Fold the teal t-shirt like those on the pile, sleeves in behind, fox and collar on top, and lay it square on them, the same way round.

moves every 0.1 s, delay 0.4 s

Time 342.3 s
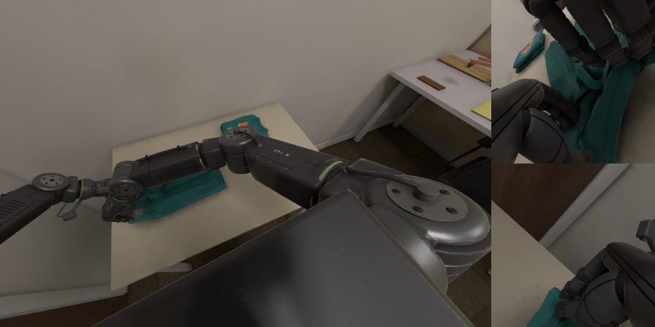C557 R407639288499600499409499458000t512528604i518540605m504540606r490538602l477540592e499583316 L395649311511599506413512452035t513484604i518437605m503437605r489436602l477435592e381572237

Lt500497500i500504500m500504500r500505500l500505500
Lt500497500i500504500m500504500r500505500l500505500
Li500504500m500505500r500505500l500505500
Lt500497500i500504500r500505500l500505500
Li500504500m500505500r500505500l500505500
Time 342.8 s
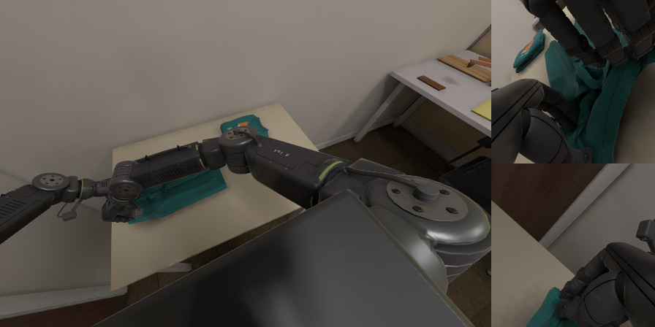C557 R407639288499600499409499458000t512528604i518540605m504540606r490538602l477540592e499583316 L395649311511599506413512452028t513481604i518440605m504441605r489441602l477439592e381572237

Lt500497501i500505500m500505500r500505500l500506500
Li500505500m500505500r500505500l500506500
Lt500496500i500505500m500505500r500505500l500506500
Lt500495500i500506500m500505500r500506500l501506500
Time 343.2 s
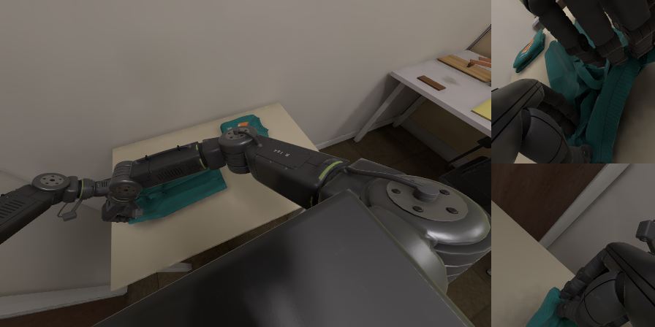C557 R407639288499600499409499458000t512528604i518540605m504540606r490538602l477540592e499583316 L395649311511599506413512452021t513479604i518444605m503446605r489447602l477445592e381572237

Lt500494500i500506500m500506500r500506500l501506500
Lt500494500i500507500m500506500r500506500l500506500
Lt500493500i500508499m500506499r501505500
Lt500493500i499509498m500507499
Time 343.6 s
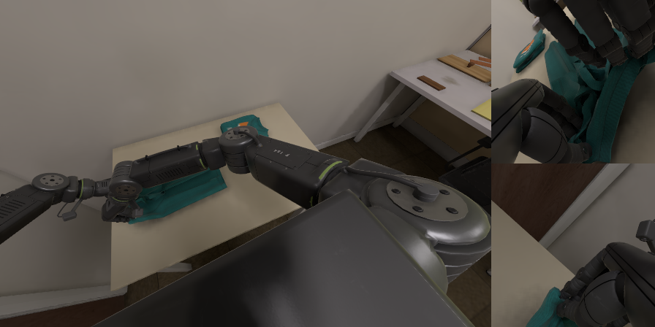C557 R407639288499600499409499458000t512528604i518540605m504540606r490538602l477540592e499583316 L395649311511599506413512452014t513477605i518449606m503451605r489453602l476452592e381572237

hold
Lt501483494i498511496m501506497
L501503499t503469486i498518492m501510494
Lt505461478i497523488m502513493
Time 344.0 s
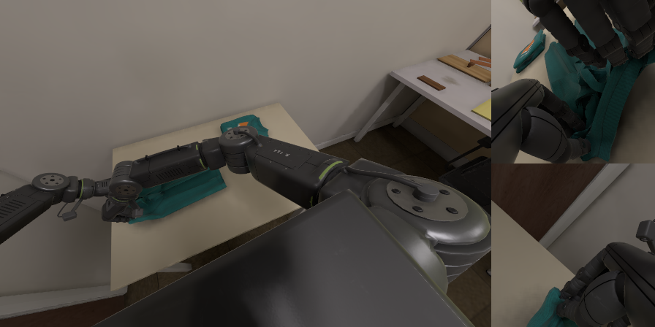C557 R407639288499600499409499458000t512528604i518540605m504540606r490538602l477540592e499583316 L395649311511599506413512452005t513472605i518454607m503456606r489460603l476459592e381572237

hold
hold
hold
hold
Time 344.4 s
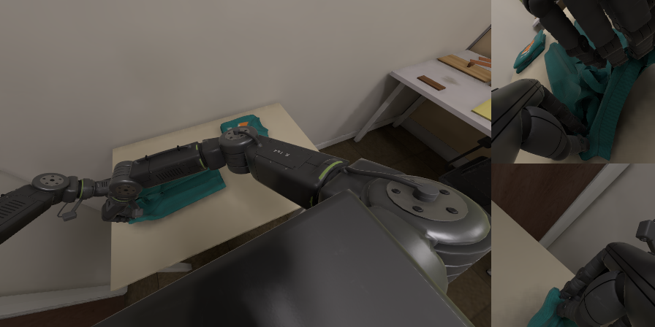C557 R407639288499600499409499458000t512528604i518540605m504540606r490538602l477540592e499583316 L395649311511599506413513452000t513470605i517457606m502458606r490462603l476460592e381572237

R501499500500500501500 L501499500499500501500
R501498500 L501495500
R502498500 L501491501499500502500
R502497500 L501487502499500502500
R503496500500500501500 L502484503499500503500
R504494500 L504483503498500503500
R505493501 L504482504498500503500
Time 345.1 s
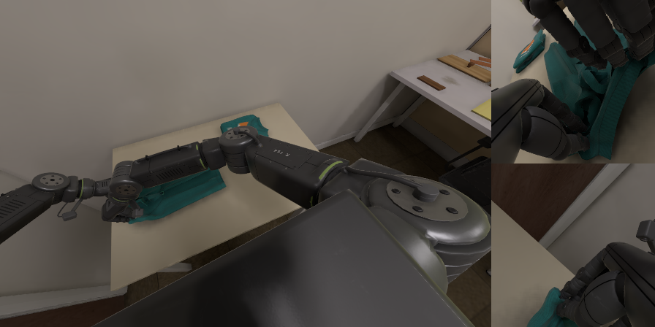C557 R407639288499600499409498458000t512528604i518540605m504540606r490538602l477540592e500583316 L395648311511599506413512452000t513470605i519457606m501459606r490462602l476460592e381572237

R505493501499500501500 L506481504498500503500t504463479
R506492502 L506480505498500504500
R507490502499500501500 L508479506498500504500
R509487503499500502500 L510478507498500504500
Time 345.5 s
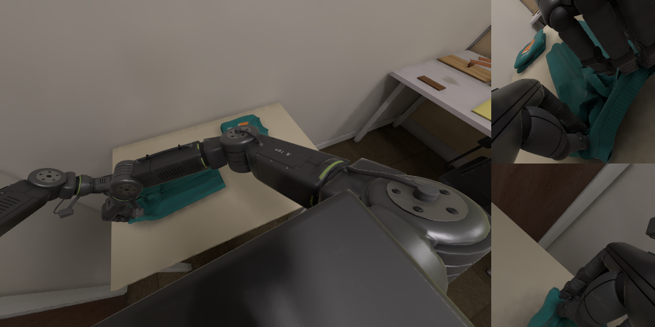C557 R407638288498600499409498458000t512528604i518540605m504540606r490538602l477540592e500583316 L395644312508600504413509452000t514469605i519457606m501459606r490462602l476460592e381569237

R512485505499500502500 L513478508498500504500
R515482507499500502500e515492515 L516477510498500505500e501483511
R518480508499500502500 L518477512497500505500
R520479508499500502500 L521477512497500505500
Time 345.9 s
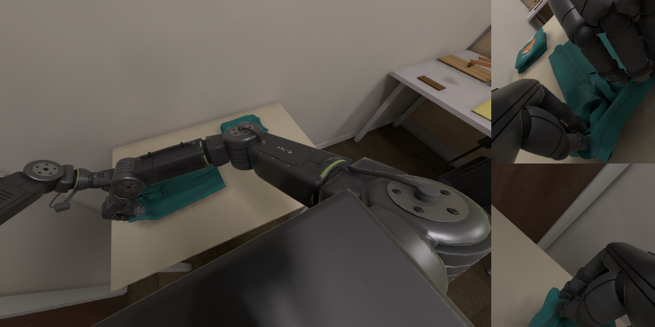C557 R409636289497600498409497458000t512528604i518540605m504540606r490538602l477540592e502582318 L396639313504600502412505452000t514469605i519457606m501459606r490462602l476460592e380566237

R521479509499500502500 L523479512497500505500
R523481510498500503500 L524481512497500505500
R524483510498500503500 L525483512497500506500
R525484511498499504500 L526485513497500506500
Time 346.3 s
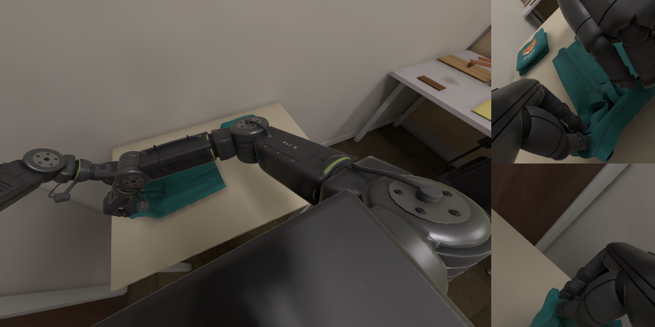C557 R411632291495600498409495459000t512528604i518540605m504540606r490538602l477540592e506581322 L400633316500600500412501452000t514469605i519457606m501459606r490462602l476460592e380561239

R527485512498499504500 L527486513498500506500e508485521
R529486513498499505500 L528487513498500505500
R530487514498500505500 L528487513498500505500
R531488514497500505500 L529488513497500505500
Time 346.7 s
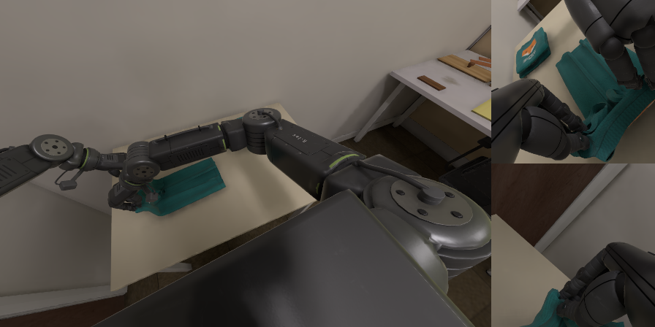C557 R418625294492600496409491459000t512528604i518540605m504540606r490538602l477540592e514579327 L406627320494600496413493452000t514469605i519457606m501459606r490462602l476460592e381556244

R531490514497500505500e537497511 L529490513497500506500
R531492514497500504500e537498509 L529492513497500506500
R531494514498500504500e536499507 L528494512497500506500
R530496513498500504500e536501505 L527496512497500505500
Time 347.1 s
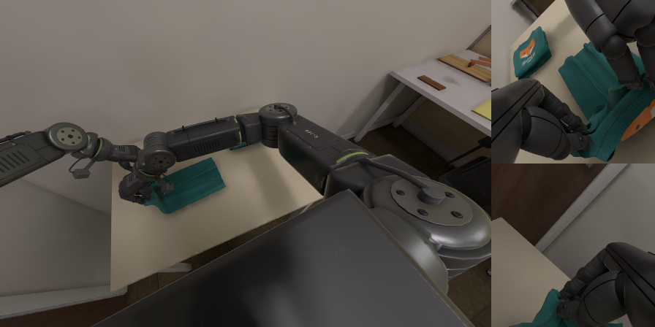C557 R426621298487599494410486458000t512528604i518540605m504540606r490538602l477540592e523578332 L414622324489599494413487452000t514469605i519457606m501459606r490462602l476460592e383552249

R528498513498500505500 L526498512497500505500
R527500512497500505500 L525500511498500505500
R526502512497500505500 L524501511498500505500
R525504511498500505500 L523503510498500505500e519497523
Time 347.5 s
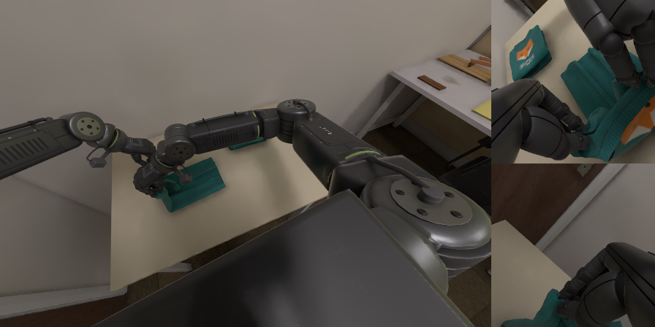C557 R435618302482598491411480459000t512528604i518540605m504540606r490538602l477540592e535578335 L422620328483598490414480453000t514469605i519457606m501459606r490462602l476460592e387548257

R524506510498500504500 L522505510498501504500e520498523
R522507510498500504500 L521506509498500504500
R521508509498500504500 L520507509498500504500
R520508509498500504500 L519507508498500504500
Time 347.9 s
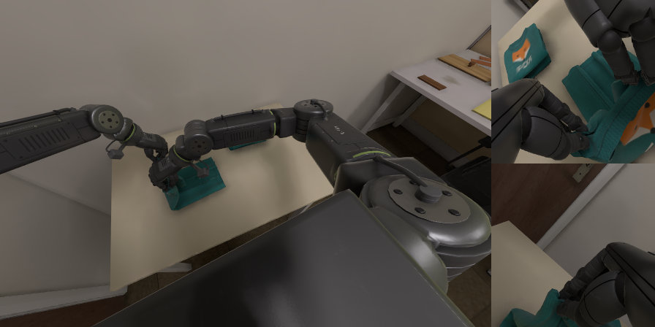C557 R443617306477597489412474460000t512528604i518540605m504540606r490538602l477540592e545579335 L429620332478597487416474453000t513469605i519457606m501459606r490462602l476460592e392546264

R519509508498500504500 L518508507498500504500
R518509507498500503500 L517508507499500504500
R517509507499500503500 L515508506499500504500
R515509506499500503500 L514508506499500503500
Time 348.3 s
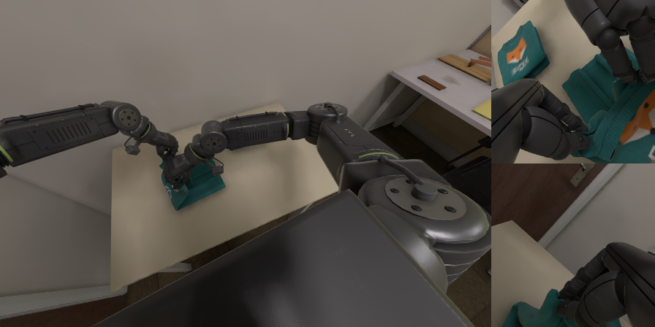C557 R449620309472595487413469460000t512528604i518540605m504540606r490538602l477540592e554581334 L435622335473595485417469454000t513469605i519457606m501459606r490462602l476460592e398546270

R513508505499500503500 L512508504499500503500
R509506503 L508506503
hold
R502501500
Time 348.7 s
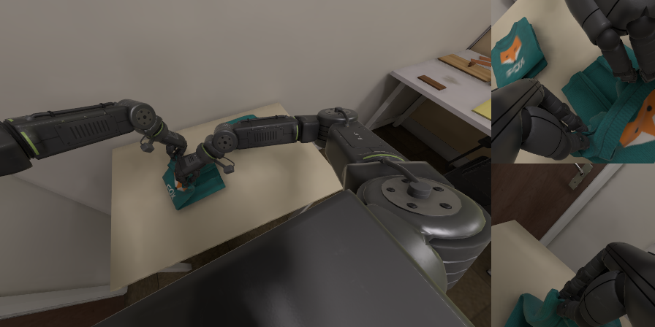C557 R455622312469594485415465461000t512528604i518540605m504540606r490538602l477540592e561583332 L440624337469594483418465455000t513469605i519457606m502459606r490462602l476460592e403547275

hold
hold
hold
hold
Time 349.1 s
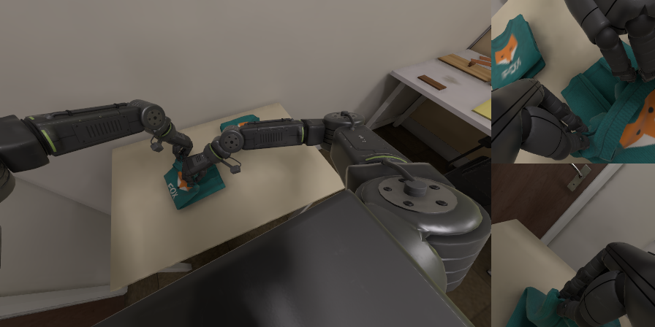C557 R458625314466593484416463461000t512528604i518540605m504540606r490538602l477540592e564584331 L443626339467593482419462455000t513469605i519457606m502459606r490462602l476460592e406548278

hold
L499499498
R499500498
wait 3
R500499499
hold
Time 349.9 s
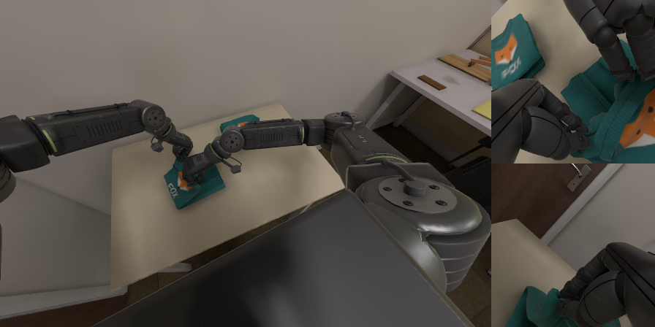C557 R458625314466593484416463461000t512528604i518540605m504540606r490538602l477540592e565584331 L443626339467593482419462455000t513469605i519457606m502459606r490462602l476460592e406548278

R501499499 L501500499
R503502501499500502500 L503502501499500501500
R507505503498499504500 L507504503498500503500
R510508506497498506500 L510507506497499505500
R513510507497498507500 L514509508496499507500
R515512509496498508500 L515510509496499508500
R516514509496498509500 L516511509495499509500
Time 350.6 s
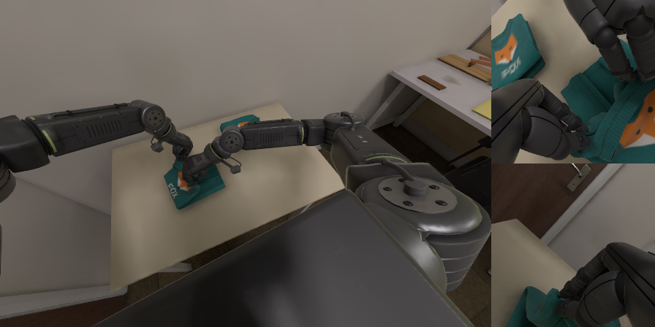C557 R458625314466593484416463461000t512528604i518540605m504540606r490538602l477540592e565585331 L443626339467593482419462455000t513469605i519457606m502459606r490462602l476460592e406548278

R516515509496497510500 L516512509495498510500
R515516508495497510500e507516487 L515513509495498510500e535518516
R514516508495498510500e507519484 L514514508495498510500e536521515
R513516508495499510500 L513514507495499510500e536523513
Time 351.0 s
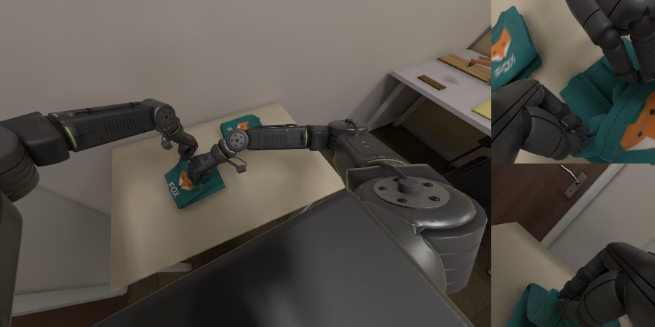C557 R461628316460590480419456461000t512528604i518540605m504540606r490538602l477540592e569589327 L446629341462590478422456456000t513469605i519457606m502459606r490462602l476460592e413550282

R512516507495499510500 L512514507495499510500e538523511
R511516506495499510500 L511513506495499510500e539523509
R510515505495499509500 L509513505495499509500e538525507
R508514505496499509500 L508512504496500509500
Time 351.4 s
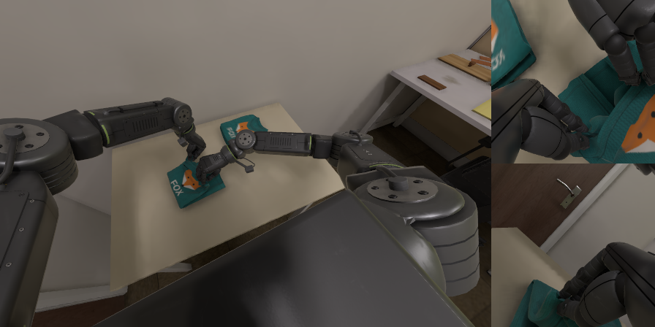C557 R465632319452584474426446461000t512529604i518540605m504540606r490538602l477540592e572594322 L451633344454584472428446457000t513469605i519457606m502459606r490462602l476460592e423554287

R507512504496499508500 L507510503496500508500
R505510502497500507500 L505508502497500507500
R504506501 L504505500
hold
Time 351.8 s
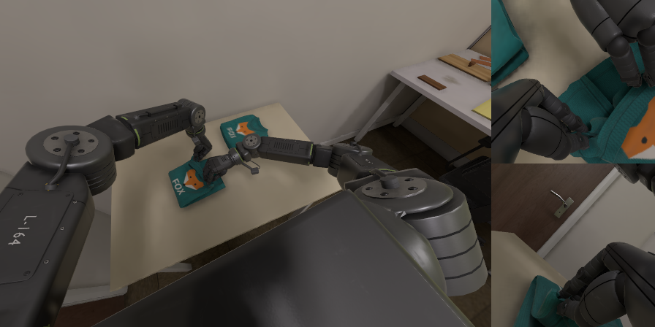C557 R468637321444577469432436464000t512529604i518540605m504540606r490538602l477540592e573600317 L454637346446577466434436460000t513469605i519457606m502459606r490462602l476460592e434561290

L501501498
hold
hold
hold
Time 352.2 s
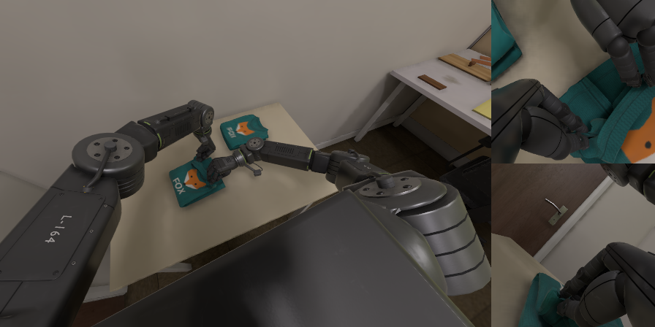C557 R470640322438571466438430466000t512529604i518541605m504540606r490538602l477540592e572604314 L455640347441571463439430462000t513469605i519457606m502460606r490462602l476460592e443566291

hold
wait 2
R500500499 L500499499500500499500
L502499499501500498500e500506500
R501501499 L503500500e501507497
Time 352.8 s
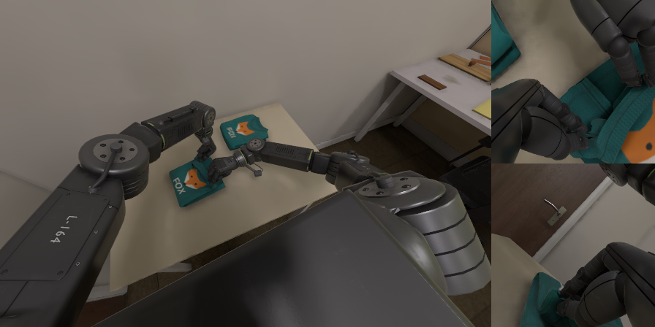C557 R470640322438571466438429466000t512529604i518541605m504540606r490538602l477540592e572604314 L456640347440571463440429463000t513469605i519457606m502460606r490462602l476460592e444566291

R502501499 L504500500502500497500e498507498
R502501500 L504500501502500497500e500506498
R502500500 L504500500502500497500e499506500
hold
R501500499
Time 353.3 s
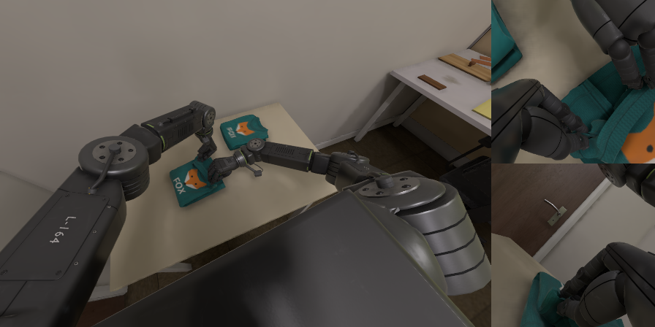C557 R470640322438571466438429466000t512529604i518541605m504540606r490538602l477540592e572604313 L456640348441572463439430462000t513469605i519457606m502460606r490462602l476460592e444567291

L500499499
hold
hold
hold
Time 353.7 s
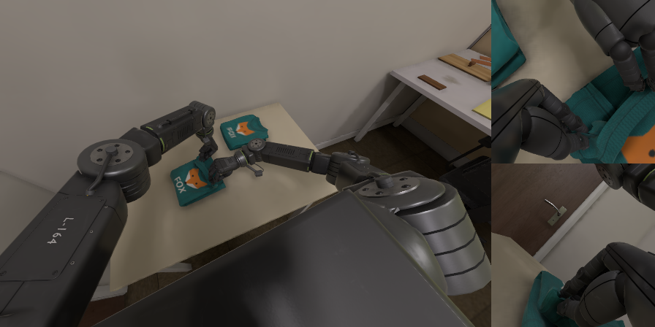C557 R471641323438571466438429466000t512529604i518541605m504540606r490538602l477540592e573604313 L458641348443574464437433461000t513469605i519457606m502460606r490462602l476460592e443569291

R500498499t504533483 L500498498
Rt503524489i498489494m500495496r499506501l499505501 L501498498t503474487i498513493m502505496r499494501l499495501
R501497499500500499500t501505498i500506500m499509499r499514501l498515501 L501497498501500499500t500496497i499496499m501492499r499485501l498487501
R501497499t500490501i500517501m500515499r499521501l500520500 L501497499t500512500i500484500m501482500r499482500l500478500e499504499
R501497500t500487501i498518500m501517499r500516500l501517499 L500496499501500498500t501516500i503484499m501486499r500485500l501485499
R501497500t500486501i498516499m501513500r501510499l502509499 L500497499t500517501i501486500m502486499r501493499
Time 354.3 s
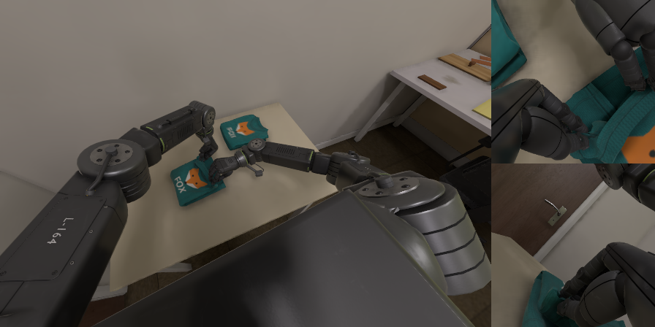C557 R471641323438571466438429466000t512529604i518541605m504540606r490538602l477540592e573604313 L458641349443574465437433461000t513469605i519457606m502459606r490462602l476460592e443569291

R501497500t500494500i499507499 L500497498t500507500i500495500m501494499r501495499l501496499
R501497499501500499500t500499500i500502500m500502500 L501497498501500499500t500501500
R501497499i500499501 L501497498501500499500m500501500
R501497499 L501496499
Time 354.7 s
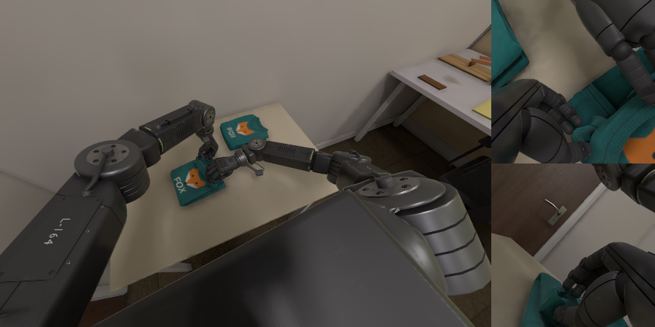C557 R472640323438571466437430466024t513521605i518557606m504557605r489558603l476561592e573604314 L458640349444575465436434460024t512479604i518442605m503443605r489443603l476440592e442569291

R502496500501500498500i500499500 L502496500502500497500
R503494501502500497500 L504494501503500496500
R505492501502500496500 L505493501504500494500
R506490502503500496500 L505492501504500493500
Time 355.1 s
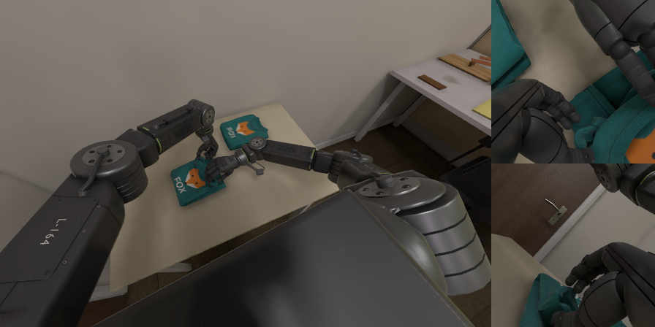C557 R472639323439572466437430466031t513518605i518561605m504561605r489561602l477562592e574603314 L459639349445576466435435460031t512483604i517439605m503439605r490440602l476437592e441569290

R507489502503500495500 L506490501504500492500
R507489503503500494500 L505489501505500491500
R508488503503500494500 L505487501506500491500
R509487504504499493500 L503485500506500490500
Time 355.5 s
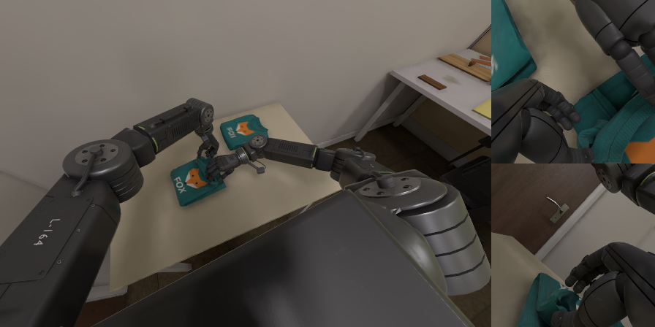C557 R473638324441574468435433465030t513518605i518560605m504561605r489561602l477562592e575601315 L460638350448579468433439458030t512482604i517439605m504440605r490439602l476437592e439568290

R511486504505499492500 L501482499507500489500
R512484505506500490500 L499479497507500488500
R513483506506500488500e510473513 L497476496508500487500
R513482507507500487500 L496473494508500487500
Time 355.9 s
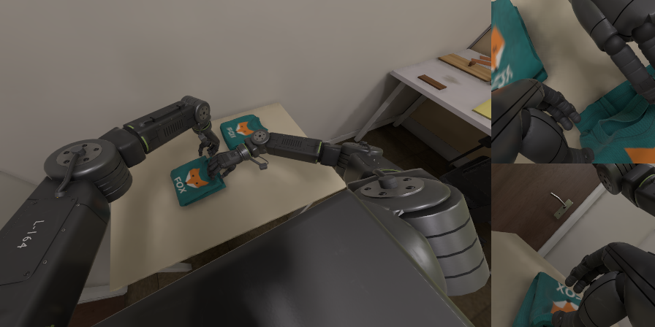C557 R476635325445578470431438463030t513518605i518560605m504561605r489561602l477562592e578598317 L462635351455585472428447455030t512482604i517439605m504440605r490439602l476437592e434567289

R513484507507500486500 L495475494508500486500
R512487507508500486500 L495479493508500486500
R510491506507500487500 L493486491507500488500
R508495506506500489500 L490492488506500490500
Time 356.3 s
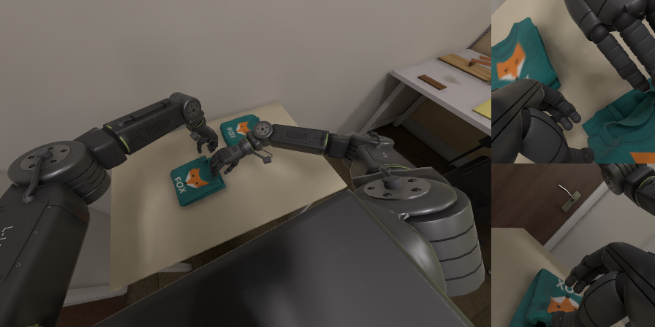C557 R480631327454585475425448459030t513518605i518560605m504561605r489561602l477562592e581591319 L462629351466592479422460452030t512482604i517439605m504440605r490439602l476437592e424565287

R505497507505500490500 L485496484505500491500e471503481
R504498507505500491500 L480499480504501492500
R502498508504500492500 L474500476503501493500
R501499508504500492500 L470500473503501493500
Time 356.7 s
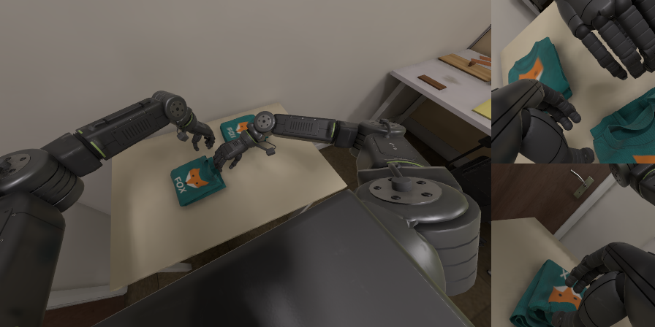C557 R484627330467593482419462456030t513518605i518560605m504561605r489561602l477562592e583584323 L461623349479597487418475449030t512482604i517439605m504440605r490439602l476437592e414565282

R500499509504500492500 L466499471503501493500
R499499509504500492500 L464499469503501493500
R498498510504500493500 L462499468503501494500
R498499509504500493500 L461500467503501494500e469503458
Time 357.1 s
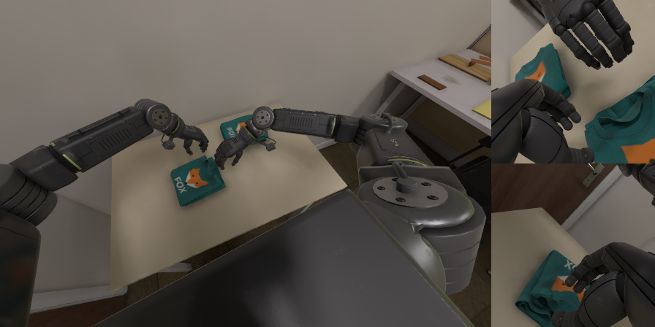C557 R485627332474596486416471454030t513518605i518560605m504561605r489561602l477562592e583581325 L457623345486599492416484449030t512482604i517439605m504440605r490439602l476437592e404566275

R498499509504500494500 L462499468503501495500
R497499508503500495500 L463500468502501495500
R496499507503500495500 L466500470502501496500
R496499506503500496500 L470500473502501496500
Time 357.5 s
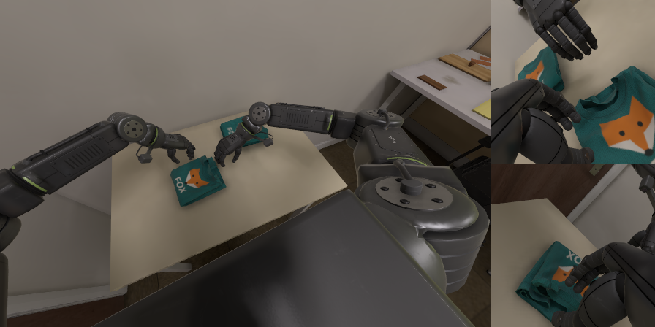C557 R486627336483598490414480453030t513518605i518560605m504561605r489561602l477562592e581579327 L445623335493600496414492449030t512482604i517439605m504440605r490439602l476437592e394568263

R497499504502500497500 L479499481
R499499502 L488499489
hold
hold
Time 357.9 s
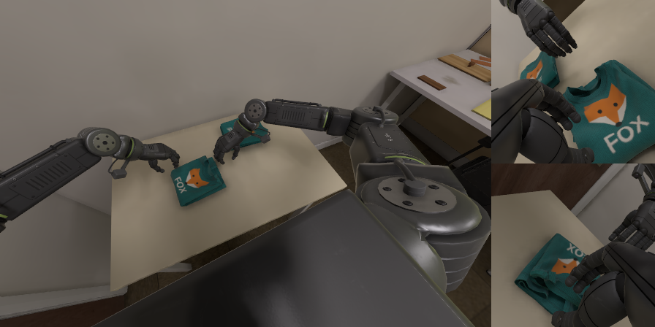C557 R485627338488599493413486453030t513518605i518560605m504561605r489561602l477562592e578578329 L436623327498600499414498450030t512482604i517439605m504440605r490439602l476437592e386569251

hold
hold
R497499501500503499500t500498500i500502500m500502500r500502500l500502500 L502500497500497500500t500502500i500498500m500497500r500497500l500498500
R494499503500506498500 L505500495501493499500
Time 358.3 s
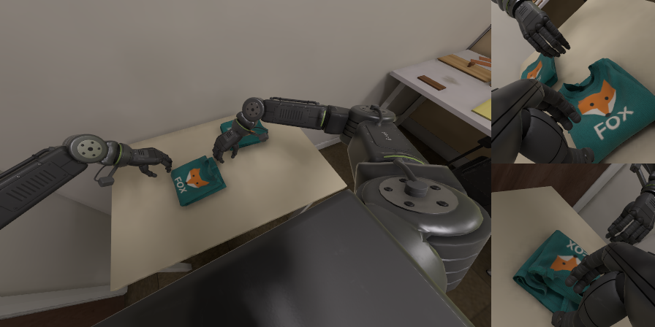C557 R484627340491599495413489452030t513518605i518560605m504561605r489561602l477562592e576578330 L430623322500600500413500450030t512482604i517439605m504440605r490439602l476437592e383569244

R490499506501510497500l500502500 L508500493501490499500
R488499507501512496500 L510500492502488499500
R486498508501514496500 L512500491502486499500
R485498508501516496500 L513500491502485498500
R483498509501517496500 L513501490502483498500
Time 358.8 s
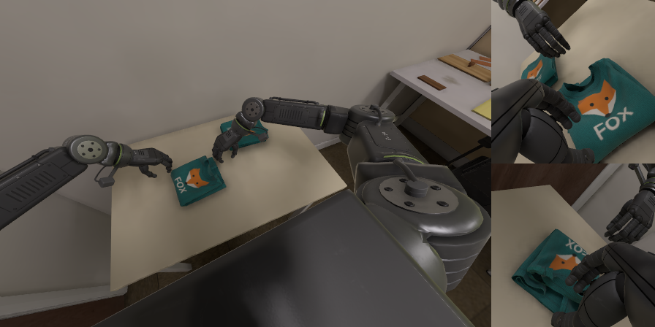C557 R484627340491599495412490454033t513517605i518562605m504562605r489562602l477564592e576578330 L431623322500600500414500448033t512483604i517438605m503438605r490437602l476436592e383569244

R483499509501518495500e485495508 L514501490503483498500e497498491
R481499509501519495500 L515502490503482498500
R481499508500520495500 L516502490503481498500
R480498508501521495500 L517502490503480498500
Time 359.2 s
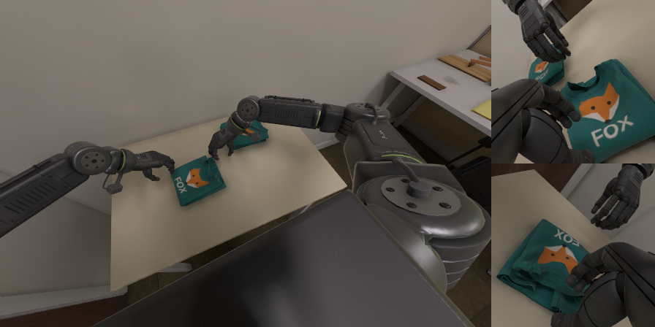C557 R480627343495600496406494467034t513516605i518562605m504563605r489563602l477564592e573578331 L434624320501600502422502437034t512484604i517437605m503437605r490436602l476435592e381569240

R480498507501521494500 L517503491503479497500
R479498507501522494500 L518503492503478497500
R479499506501523494500 L518504492503478497500
R479499505501523494500 L518504493504478498500
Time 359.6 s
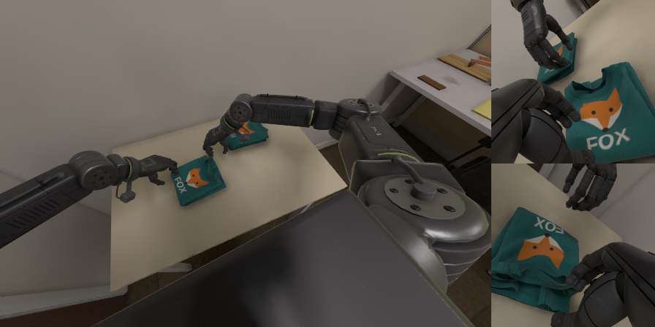C557 R475627345500600497401499483034t513516605i518562605m504563605r489563602l477564592e569576333 L438624318502600505434505425034t512484604i517437605m503437605r490436602l476435592e380569237

R480499504501523494500 L517504494504477498500
R480499502500523493500 L517504495504477498500
R480499500500523494500 L517504496504477498500
R480500500499523494500 L517505497504477499500
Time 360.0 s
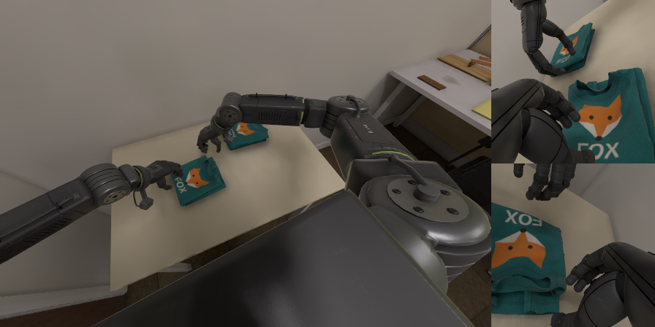C557 R468626348506600497401506508034t513516605i518562605m504563605r489563602l477564592e562576335 L443625315503600508454509412034t512484604i517437605m504437605r490436602l476435592e381573236

R481502499498523495500 L517505498504477500500
R481504498497522496500e470500500 L517506498504477500500e521527516
R482505498497521496500 L517506498504478500500
R485505498498518497500 L514506498503482500500
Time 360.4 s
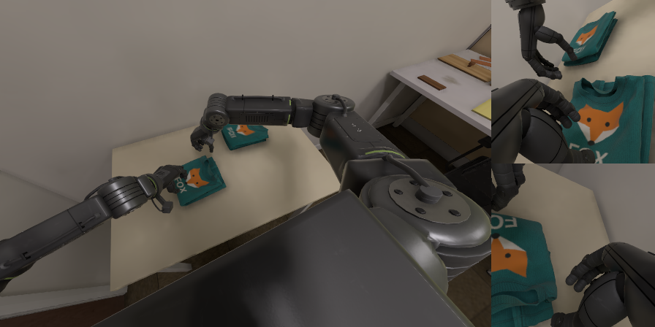C557 R462626349512599494406513532034t513516605i518562605m504563605r489563602l477564592e554576336 L448627314503599512477513404034t512484604i517437605m504437605r490436602l476435592e384582236

R488505498498514497500 L512505499503486500500e516515514
R491504498499511498500 L522501500502491498500e508484537
R492503498499509498500e486499499 L521502500501493498500e501438564
R492504498499510498500e485495500 L515504499501491500500e511389593
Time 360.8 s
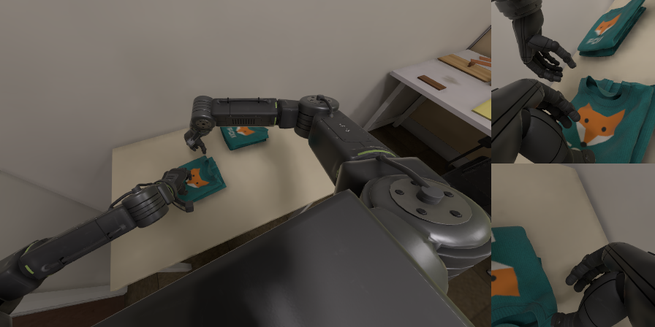C557 R457627349515598489416518550034t513516605i518562605m504563605r489563602l477564592e545576337 L453628313500599516497516401034t512484604i517437605m504437605r490436602l476435592e390590240

R490506498498513498500e481490501 L503508499500487502500e538360603
R488507497498515498500e477489500 L495509500501483504500e569364596
R487508496497516497500e475488499 L492508501501481504500e585390576
R487507496498516497500e474488498 L495506502502481504500e588424554
